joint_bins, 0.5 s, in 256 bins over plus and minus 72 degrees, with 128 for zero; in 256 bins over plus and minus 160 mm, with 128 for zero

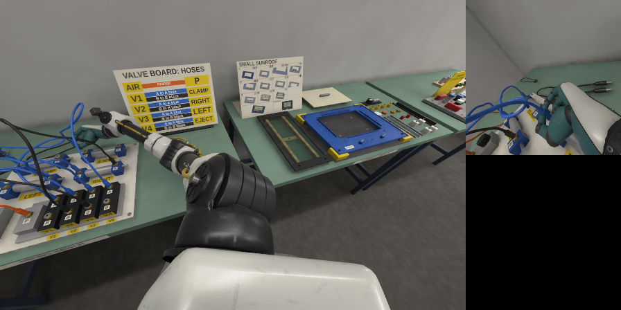R joints 39 39 56 86 -43 20, 669 -463 98, 56 76 -34, 80 -59 0, 2, tips 18 34 106, 19 57 108, 7 45 62, -10 44 55, -22 42 51. Torso joints 340. Base. Head -85 49. Camera 19 -83 577, 3 -65 -76, -100 -9 4

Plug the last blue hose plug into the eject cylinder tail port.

129 128 123 132 128 122 1 128 128 128 128 128 128 128 128 129 128 128 128 128 128 128 128 128 128 128 128 128
